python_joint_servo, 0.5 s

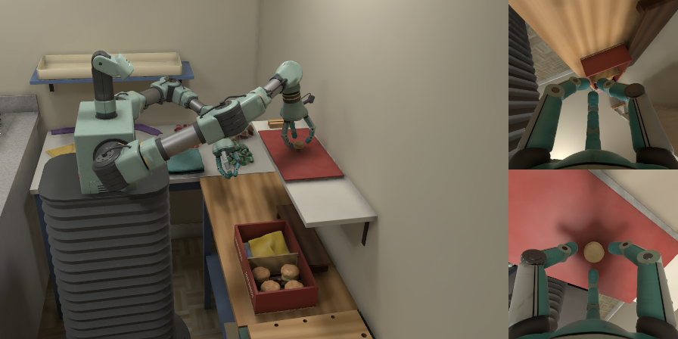R joints 114 6 -97 46 -116 115 -88, 652 -66 418, 21 -1 -98, 0 -100 1, 52, tips 0 -35 146, 29 17 146, -29 17 146. L joints 84 59 -97 117 -88 44 49, 461 132 186, 15 -70 -69, 97 24 -3, 14, tips 0 15 147, 13 -7 147, -13 -8 146. Torso joints 388. Base. Camera 127 -1540 1156, 22 85 -49, 97 -22 4
right.servo_j([1.992, 0.099, -1.695, 0.807, -2.024, 2.011, -1.539])
right.gripper.move(0.052)
right.move_thumb(0.000, -0.035, 0.146)
right.move_index(0.029, 0.017, 0.146)
right.move_middle(-0.029, 0.017, 0.146)
left.servo_j([1.462, 1.030, -1.701, 2.037, -1.533, 0.763, 0.864])
left.gripper.move(0.014)
left.move_thumb(0.000, 0.015, 0.147)
left.move_index(0.013, -0.007, 0.147)
left.move_middle(-0.013, -0.008, 0.146)
torso.move(0.388)
base.move(0.000, 0.000, 0.000)

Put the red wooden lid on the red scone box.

right.servo_j([1.967, 0.109, -1.689, 0.834, -2.029, 1.982, -1.507])
right.gripper.move(0.049)
right.move_thumb(0.000, -0.033, 0.146)
right.move_index(0.029, 0.016, 0.146)
right.move_middle(-0.028, 0.016, 0.146)
left.move_thumb(0.000, 0.016, 0.147)
left.move_middle(-0.014, -0.008, 0.146)
